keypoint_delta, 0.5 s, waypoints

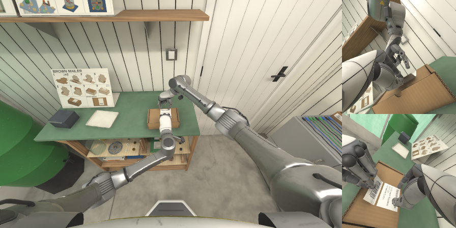R -40 582 579, 0 100 0, -99 0 12, 18, tips 15 27 135, 16 75 135, 7 47 80, -11 44 71. L -32 597 500, -12 64 76, 10 77 -64, 0, tips 17 -42 133, 18 -54 135, 7 -49 68, -11 -47 60. Base. Head 0 48. Camera 695, 0 74 67, 100 0 0

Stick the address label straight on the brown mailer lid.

R500529497496501500505501499t500501500i500500500m500500500r500500500 L500500501500501499500501499t495486495i502512495m500501501r500500500 B500500500
